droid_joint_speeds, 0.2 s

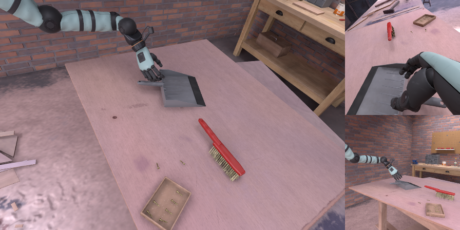R joints 3 42 51 61 -48 69, 674 -226 951, 71 -9 -70, -38 -88 -27, 56, tips 15 12 124, 24 83 126, 5 82 125, -14 83 122, -36 83 109. Torso joints 346. Base. Camera 220 -918 1536, 44 53 -72, 85 -51 15

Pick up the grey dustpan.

[0.00, 0.00, 0.00, 0.00, 0.00, 0.00, 0.42, 0.000, 0.000, 0.000, 0.000, 0.000, 0.000, 0.000, 0.000, 0.000, 0.000, 0.000, 0.000, 0.000, 0.000, 0.000, -0.088, 0.000, 0.000, 0.00]
